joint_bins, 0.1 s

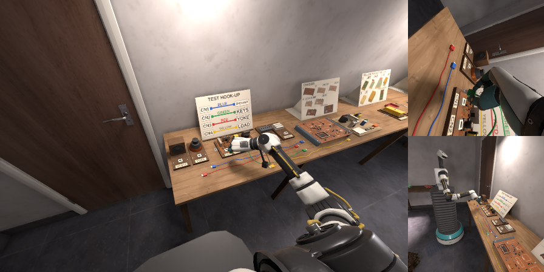R joints 7 47 97 86 -58 -87, 506 -361 102, 57 2 -82, 25 95 19, 5, tips 16 33 125, 16 61 126, 7 45 62, -10 43 56, -22 42 51. Torso joints 387. Base. Head -20 42. Camera 77 -34 694, 69 -25 -68, -34 -94 0

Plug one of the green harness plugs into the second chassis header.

136 127 115 131 122 98 0 128 128 128 128 128 128 128 128 128 128 128 128 128 128 128 128 128 128 128 128 128
